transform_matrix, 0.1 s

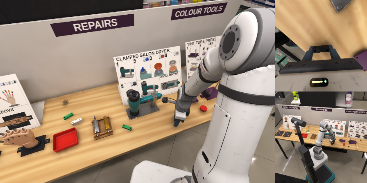R 422 53 17, 0 0 -100, 100 1 0, 53. Base. Camera 0 170 669, 65 17 -74, 25 -97 0
matrix: -0.006 1.000 -0.001 0.422 1.000 0.006 -0.002 0.053 -0.002 -0.001 -1.000 0.017; gripper: 0.053
base: 0.000 0.000 0.000

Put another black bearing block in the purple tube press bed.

matrix: -0.006 1.000 -0.001 0.422 1.000 0.006 -0.002 0.053 -0.002 -0.001 -1.000 0.022; gripper: 0.042
